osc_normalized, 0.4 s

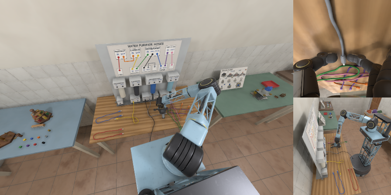R 563 -203 805, -4 -28 -96, 94 -32 6, 23, tips 0 -24 156, 30 125 157, 0 22 160, -30 125 157. Base. Head -16 50. Camera 13 182 1888, 62 -18 -77, -28 -96 0

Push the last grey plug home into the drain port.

[0.014, -0.004, 0.002, 0.001, -0.002, 0.009, 0.68, 0.000, -0.001, 0.007, 0.000, 0.000, 0.000, 0.000, 0.000, 0.000, 0.000, 0.000, 0.000, 0.000, 0.000, 0.000, 0.000, 0.000]
